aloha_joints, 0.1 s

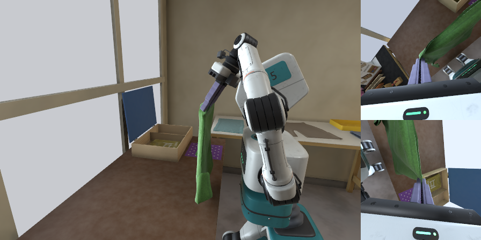R joints 167 35 -95 87 -51 115 -10, 304 -188 472, 49 -2 -87, 80 -37 46, 3. L joints 160 24 -85 81 -54 114 -153, 314 108 474, 49 -1 -87, -56 -77 -31, 3. Torso joints 203. Base. Camera 249 846 631, 21 -94 -27, -98 -22 0
[2.787, 0.423, -1.479, 1.416, -0.943, 1.991, -2.669, 0.02, 2.923, 0.617, -1.653, 1.514, -0.889, 2.007, -0.174, 0.02, 0.203, 0.000, 0.000, 0.000]

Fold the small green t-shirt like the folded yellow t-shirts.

[2.793, 0.416, -1.474, 1.423, -0.924, 1.991, -2.650, 0.04, 2.946, 0.632, -1.671, 1.526, -0.866, 2.011, -0.177, 0.03, 0.202, 0.000, 0.000, 0.000]
